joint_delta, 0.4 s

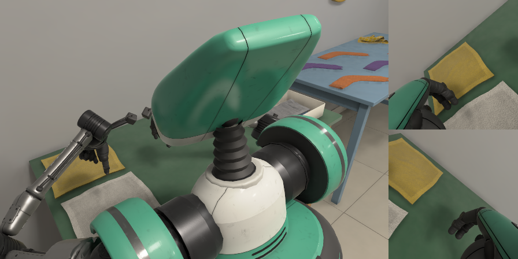R joints 72 38 -48 120 43 -103 57, 520 -110 161, 1 0 -100, 100 -1 1, 54, tips 15 12 125, 24 81 126, 7 82 125, -10 40 66, -22 39 60. L joints 82 43 -59 118 51 -96 61, 526 108 160, 1 0 -100, -100 2 -1, 54, tips 15 -12 124, 24 -81 125, 6 -81 125, -10 -40 66, -21 -39 60. Torso joints 185. Base. Camera -196 279 694, 69 -50 -53, -61 -79 -4

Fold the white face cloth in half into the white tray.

R491410426493425480570500t500500500i500500500m500500500r500500500l501500499 L432650518578516583480501t500500500i500500500m500500500l500500499 B500500500
